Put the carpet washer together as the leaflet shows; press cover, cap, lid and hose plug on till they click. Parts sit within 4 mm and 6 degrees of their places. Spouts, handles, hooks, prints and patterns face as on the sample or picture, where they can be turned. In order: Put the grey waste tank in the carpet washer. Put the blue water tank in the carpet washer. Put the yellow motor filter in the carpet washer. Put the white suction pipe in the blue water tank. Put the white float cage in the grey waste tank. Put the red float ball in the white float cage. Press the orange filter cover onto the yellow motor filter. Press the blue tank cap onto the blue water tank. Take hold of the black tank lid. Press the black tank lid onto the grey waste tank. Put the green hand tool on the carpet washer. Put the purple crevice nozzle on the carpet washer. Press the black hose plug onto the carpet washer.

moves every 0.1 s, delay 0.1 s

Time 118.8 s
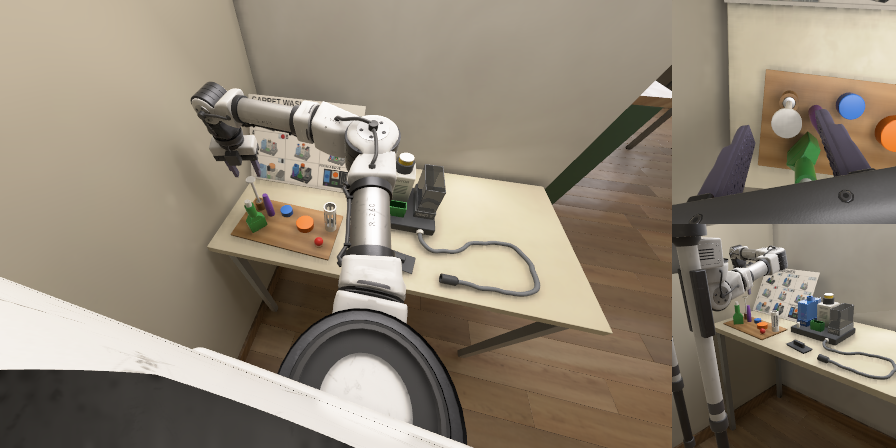C553 R435617385499598517600500506056e517559337

R500510500
R500504500
hold
R500500500500500500470
hold
hold
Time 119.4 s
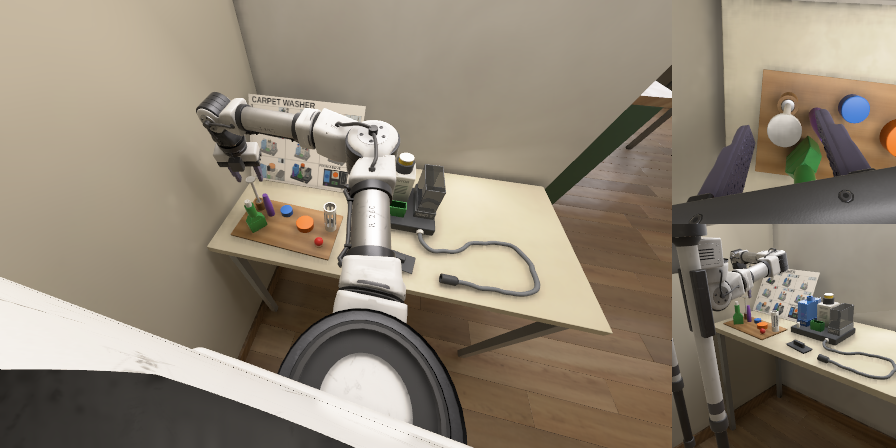C553 R435620385498598517600501506056e517561337

hold
hold
hold
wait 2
R500490500
R501478500
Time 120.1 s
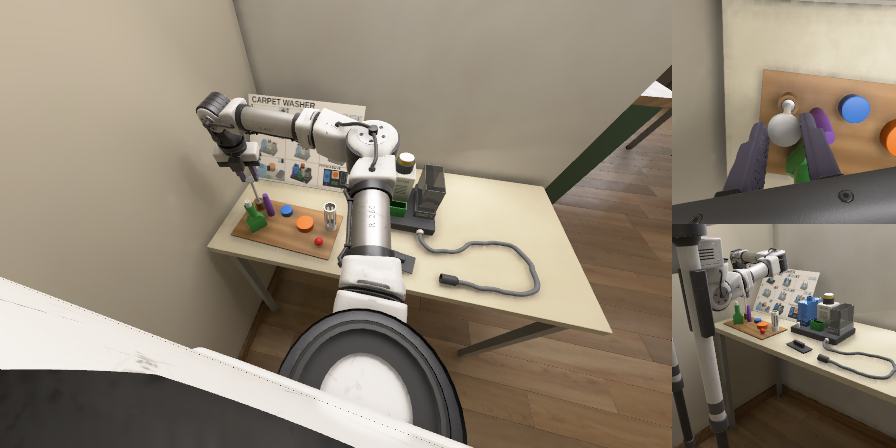C553 R435620385498598517600500506029e517560337

R502466500
R506460500500502500500
R518459501500504499500
R531463503500505500500
R542469504500507500500
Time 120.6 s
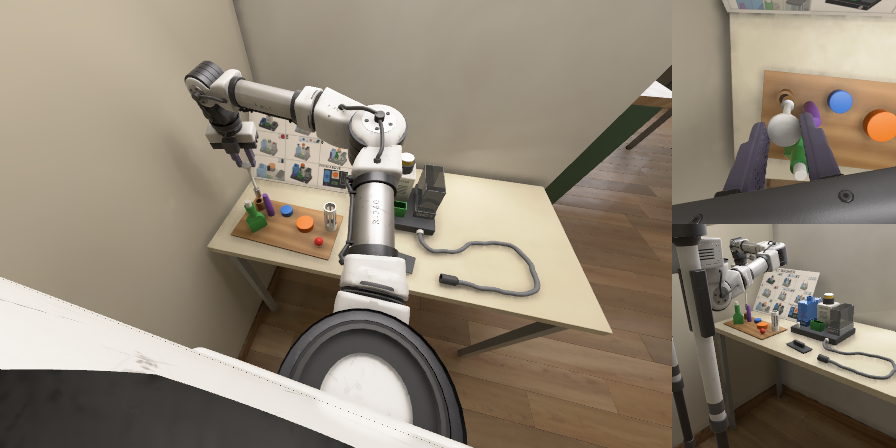C553 R440601385500598518600500502029e522550334

R548475504499508500500
R551479504499509500500
R553482505500510500500
R554483505500511499500e533495486
R553483505500511499500e531495485
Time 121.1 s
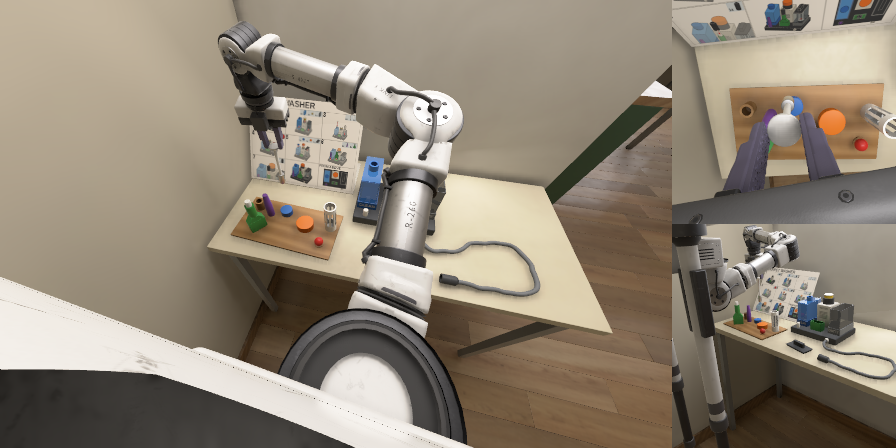C553 R465589388502598517599501487029e540545327

R553484504499512500500
R553483504500513500500
R553483505500513500500
R553483505500512500500
R553484505499511500500
